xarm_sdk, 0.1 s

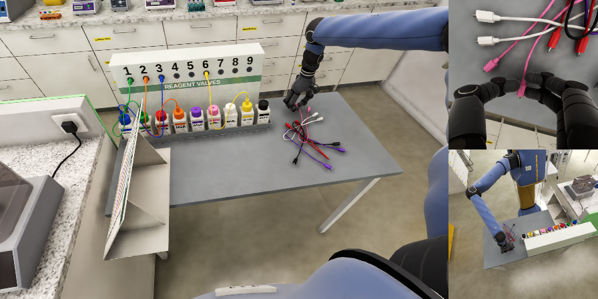R 850 -579 827, 0 0 -100, -21 98 0, 6, tips 0 -17 158, 15 11 160, -15 13 160. Base. Camera 132 -28 1507, 62 -16 -77, -25 -97 0
arm.set_servo_cartesian([849.8, -578.9, 827.5, -179.8, 0.1, -168.1])
arm.set_gripper_position(33)
arm.move_thumb(0.0, -16.5, 158.1)
arm.move_index(15.2, 11.0, 160.2)
arm.move_middle(-15.2, 12.6, 160.4)
base.move(0.0, 0.0, 0.0)

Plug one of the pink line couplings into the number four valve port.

arm.set_servo_cartesian([849.1, -579.3, 835.4, -179.8, 0.1, -168.1])
arm.set_gripper_position(0)
arm.move_thumb(0.0, -8.4, 153.8)
arm.move_index(15.2, 3.9, 156.7)
arm.move_middle(-15.2, 4.1, 156.2)
